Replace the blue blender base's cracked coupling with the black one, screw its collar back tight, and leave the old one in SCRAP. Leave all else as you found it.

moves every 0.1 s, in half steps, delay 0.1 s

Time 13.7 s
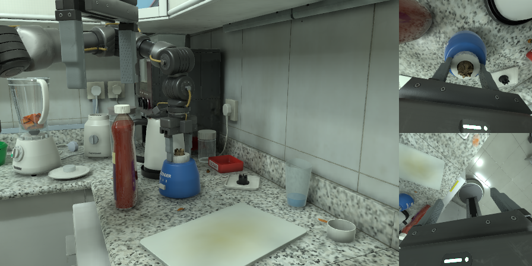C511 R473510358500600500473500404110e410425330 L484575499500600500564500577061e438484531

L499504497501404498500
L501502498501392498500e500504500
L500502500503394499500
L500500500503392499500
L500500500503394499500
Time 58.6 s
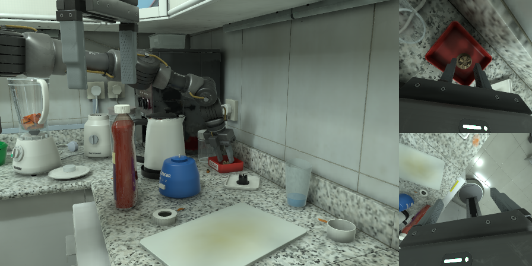C511 R473510357500600500473500404110e410425330 L525592558527594521578491438042e453505517

L512462439502526505500
L518488424502534508500
L522500417502538508500
L521502418502536508500
L519502417502536508500e522486476
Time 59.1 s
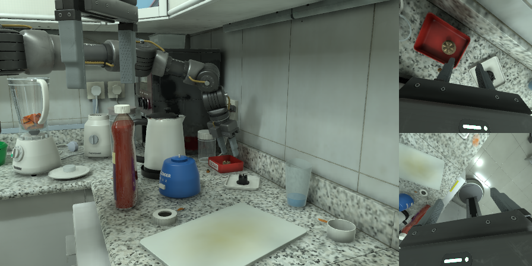C511 R473510357500600500473500404110e410425330 L528583543527595516562496421050e452497519

Re500498500 L519504415502534505500e525488470
L519508417502528505500
L519514426501518503500
L516520445501510503500
L510514469
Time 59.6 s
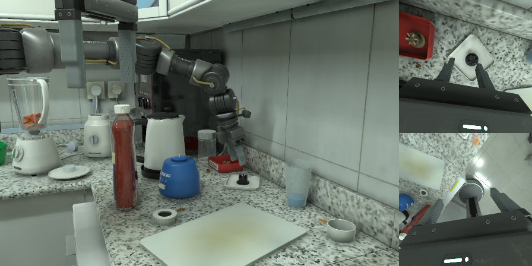C511 R473510357500600500473500404110e410425330 L533585522526596511539500408050e458496512

L504506488
hold
L498498499
hold
hold
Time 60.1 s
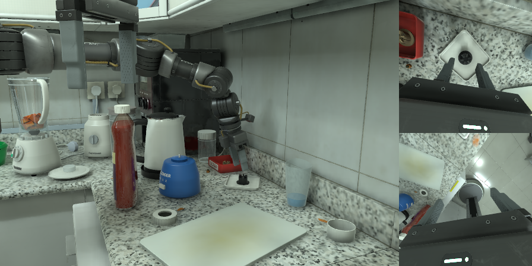C511 R473510358500600500473500404110e410425330 L535587518525596510538500407050e460497509

hold
L504518502497498505500
L505536503495498509500
L508542502498500508500
L509538500500500504500
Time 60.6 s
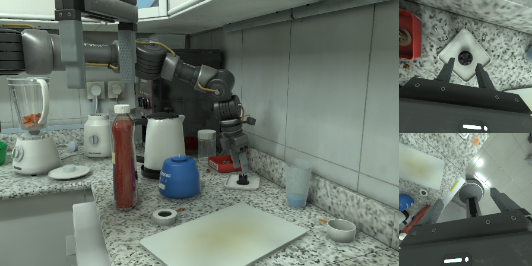C511 R473510358500600500473500404110e410425330 L535591518522597509538500408050e462500505

L508534502
L504528502
L501516503
hold
hold
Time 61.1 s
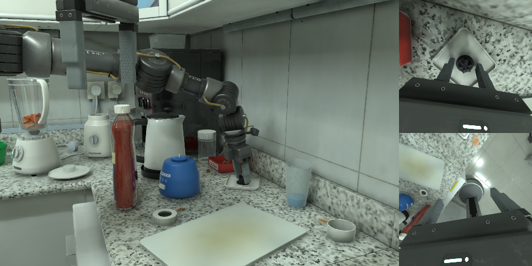C511 R473510357500600500473500404110e410425330 L537599519520598509538500408050e466508497

L501498498500500500460
L501498498500500500460
L500500500500500500460
L498500499500500500469
hold
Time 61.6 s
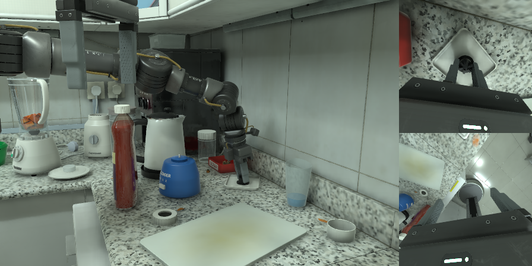C511 R473510357500600500473500404110e410425330 L537599519520598509538500408029e466508497

L500500500
hold
hold
hold
L498484499
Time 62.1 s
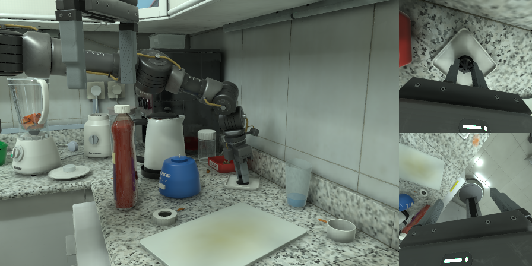C511 R473510357500600500473500404110e410425330 L537599519520598509538500408028e466508497

L498462499
L497434501
L492416498499502502500
L477406492499510502500e473422554
L457412484500518500500e451420574
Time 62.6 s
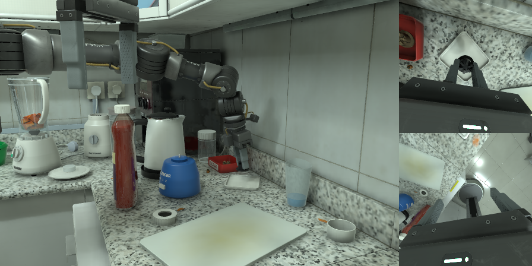C511 R473510357500600500473500404110e410425331 L535582518520598508535500407028e462495505

L436430479500528500500
L426446474499534502500
L420460471499536502500
L421462469499536502500
L419464468499538502500
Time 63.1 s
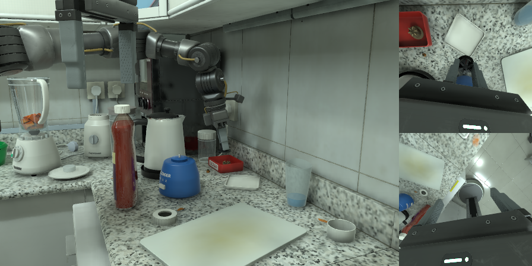C511 R473510358500600500473500404110e411424330 L517568511522598502508500400028e445485525

L415464468499538502500
L407472466499534502500
L403482466499530502500
L405492465499524502500
L415504468499518502500
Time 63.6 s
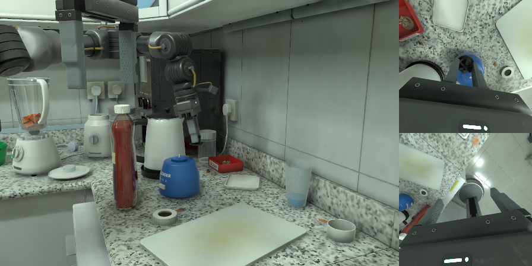C511 R473510357500600500473500404110e410424330 L493562503522598496479501402028e428487538

L443516476499510502500
L470524488499506502500
L488518496
hold
hold
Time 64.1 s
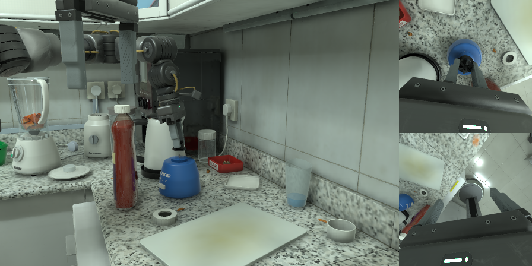C511 R473510357500600500473500404110e410424330 L485565499521598494474500403028e424490540

hold
hold
hold
L501504498
L502508496
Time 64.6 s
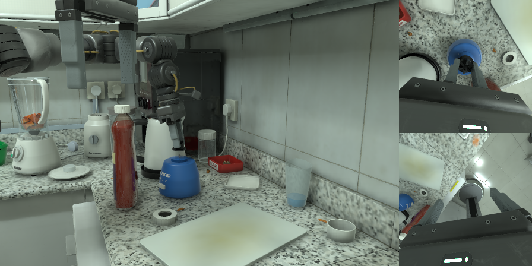C511 R473510357500600500473500404110e410424330 L485565499521598494474500403028e424490540

L499510497501498498500
L499510497
L498510499
L500510500
L500512500
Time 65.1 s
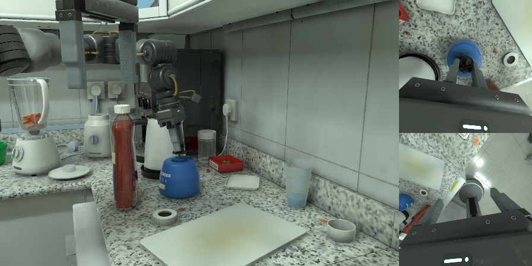C511 R473510357500600500473500404110e410424330 L485568499522598495475500403028e424491540

L501512498
L501510498
L500510500
L500508500
L501498498
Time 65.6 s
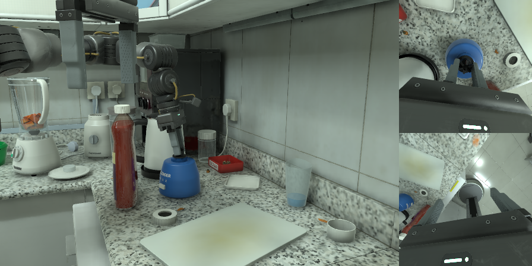C511 R473510358500600500473500404110e410424330 L485571499522597495475500403028e425491540

hold
hold
hold
hold
hold
L501500498500506500500
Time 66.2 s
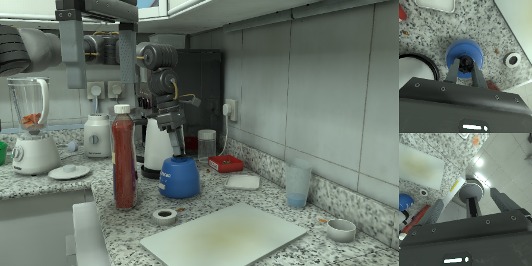C511 R473510358500600500473500404110e410424330 L485571499521598495475500403028e425491540

L501502498500512500500
L501502498500522500500
L501502498500528500500
L499502497500534500500
L499502497500538500500
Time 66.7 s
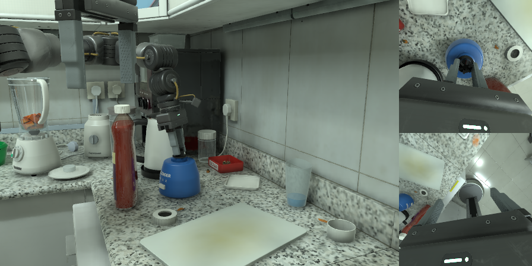C511 R473510357500600500473500404110e410424330 L485571499520598492460501409028e424491540

L499502497500542500500
L499504497500542500500
L499504497499540502500
L501504498499540502500
L499504497500542500500
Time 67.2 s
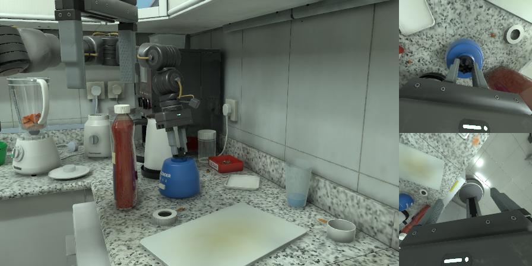C511 R473510357500600500473500404110e410424330 L485571499515598484428500431028e424492540

L501504498500542500500
L500502500499540502500
L500502500500540500500
L500504500500542500500
L501504498500542500500
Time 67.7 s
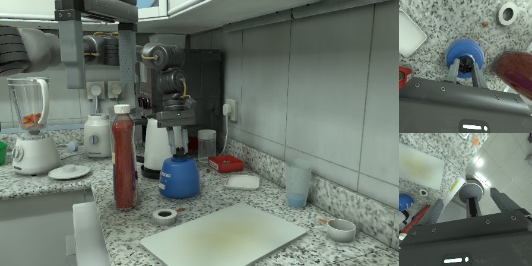C511 R473510357500600500473500404110e410424330 L485571499510598480409500458028e425492540

L500502500500540500500e514490491
L500502500499540502500
L500502500500540500500
L500504500500540500500
L500504500500540500500
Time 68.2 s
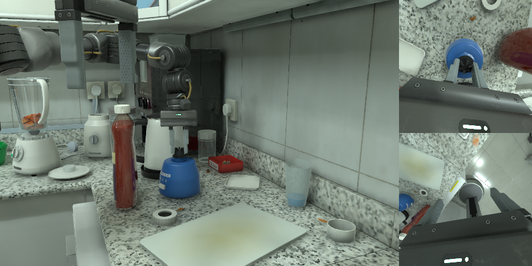C511 R473510357500600500473500404110e411424330 L485571499502598478400500493028e429490538

L500504500500540500500
L500504500500542500500
L500502500500542500500
L500502500500540500500e519486485
L500502500500540500500
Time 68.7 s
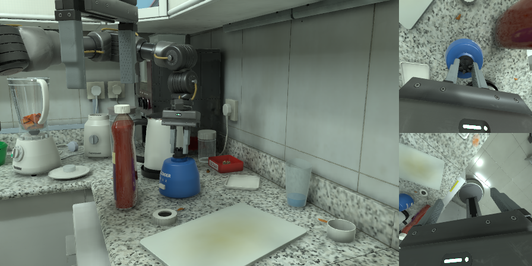C511 R473510357500600500473500404110e411424330 L485571499494597479404500529028e433488535

L500502500500540500500
L500502500500540500500
L500502500500540500500
L500502500500540500500
L500502500500540500500
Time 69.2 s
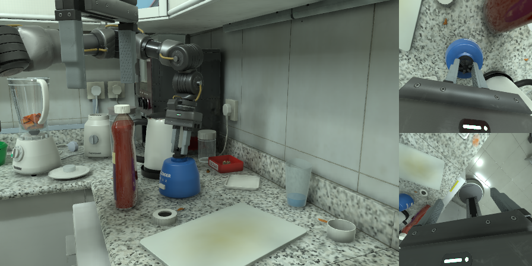C511 R473510357500600500473500404110e410424330 L484571499486597482421500561028e438485531

L500502500500540500500
L500502500500540500500
L500502500500540500500
L500502500500534500500
L500502500500524500500
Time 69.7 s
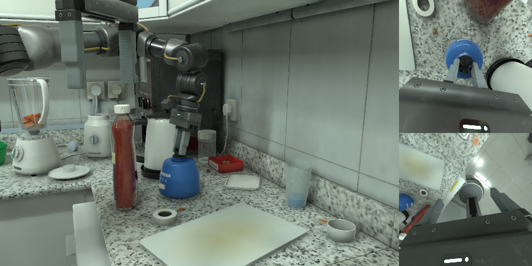C511 R473510357500600500473500404110e410424330 L484571499481597489450500586028e444483526

L501502498500514500500
hold
hold
L500500500
hold
hold
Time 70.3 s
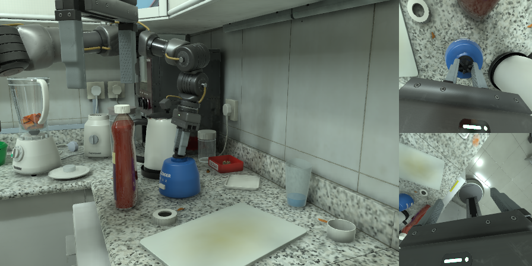C511 R473510357500600500473500404110e410424330 L484571499480597490455500589028e444483526

hold
L501500498500500500513
hold
hold
L500500500
hold
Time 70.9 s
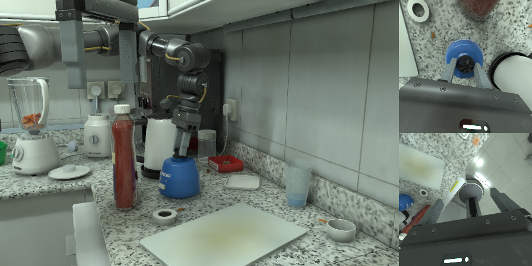C511 R473510357500600500473500404110e410424330 L484571499480597490455500589041e445483525

hold
hold
L500500500505494491500
L503500499510488481500
L503500499514480474500
L503498499514474474500
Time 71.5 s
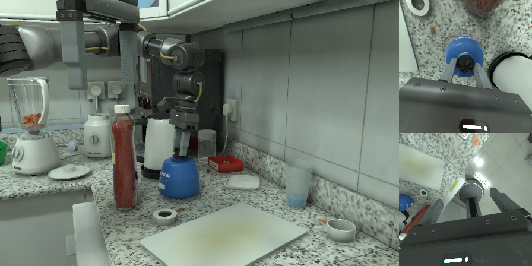C511 R473510357500600500473500404110e410424330 L485571499491600495448500585041e440484530

L500498500512450482500
L500500500506422492500
L500500500502404501500
L500500500499398502500e501496498
L501500498500398500500
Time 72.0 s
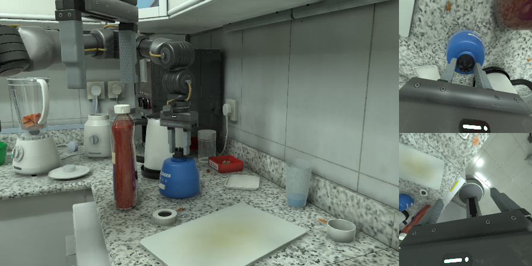C511 R473510357500600500473500404110e410424330 L485571499500600500409500542041e437486532

L498500499500398500500
L497500501500398500500
L500500500500396500500
L501500498499396502500
L500500500499398502500
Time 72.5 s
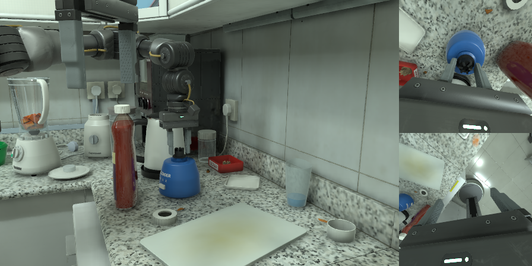C511 R473510357500600500473500404110e410424330 L485571499500600500417500445041e437487532

L500500500500398500500e501498498
L498498499500398500500
L498498499500398500500
L498500499499398502500
L500500500500398500500
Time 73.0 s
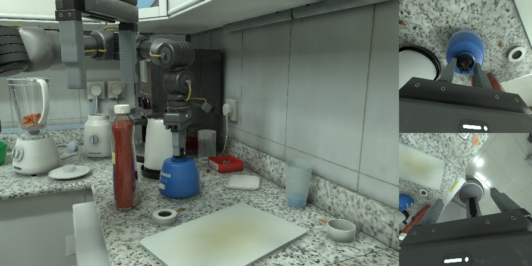C511 R473510357500600500473500404110e410424330 L485571499500600500484500401041e437487532

L500500500500400500500e501498498
L500500500500430500500
L501498498500468500500
hold
L498500499500500500460
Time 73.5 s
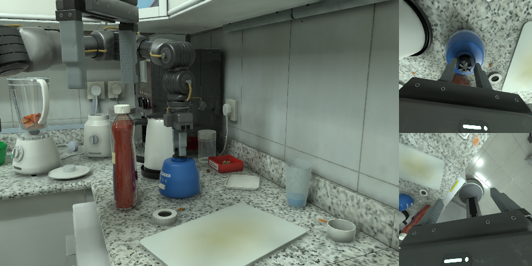C511 R473510357500600500473500404110e410424330 L485571499500600500542500409041e437487532

L500500500500500500460
L500500500500500500460
L500500500500502500467
L501500498500504500500
L501500498500536500500
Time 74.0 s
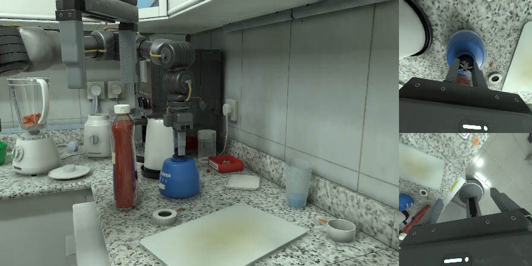C511 R473510358500600500473500404110e410424330 L485571499500600500541500409028e437487532

L499500497500578500500
L501500498500602500500
L501500498500610500500
L501500498500612500500e500492500
L501500498500612500500
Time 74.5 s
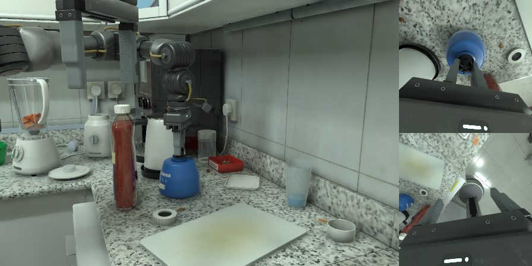C511 R473510357500600500473500404110e410424330 L485571499500600500459500409028e437487532

L501500498500610500500
L501500498500610500500
L501500498498610499500e501496498
L501500498498610499500
L501500498500612500500
